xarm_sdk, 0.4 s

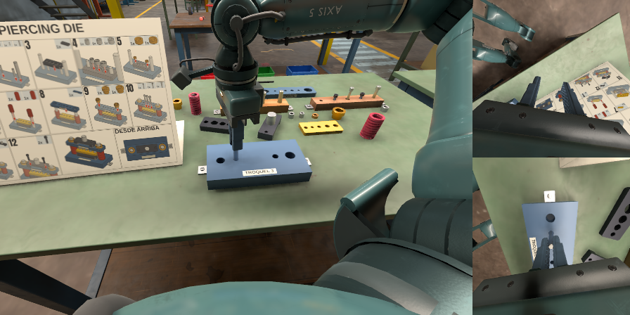R 370 -212 79, 0 -1 -100, 97 -26 0, 8. L 399 151 231, 0 0 -100, 94 35 0, 40. Base. Head -32 43. Camera 99 -44 333, 62 -39 -68, -53 -85 0
right.set_servo_cartesian([370.1, -212.4, 79.0, 179.9, 0.3, 74.8])
right.set_gripper_position(64)
left.set_servo_cartesian([399.0, 151.4, 231.2, -180.0, -0.2, 110.2])
left.set_gripper_position(312)
base.move(0.0, 0.0, 0.0)
head.move(-32.0, 43.0)

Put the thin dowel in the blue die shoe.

right.set_servo_cartesian([369.4, -213.4, 67.3, 180.2, 0.4, 88.1])
right.set_gripper_position(0)
left.set_servo_cartesian([399.6, 151.2, 230.8, -180.0, -0.3, 110.2])
base.move(0.1, 0.1, 0.0)
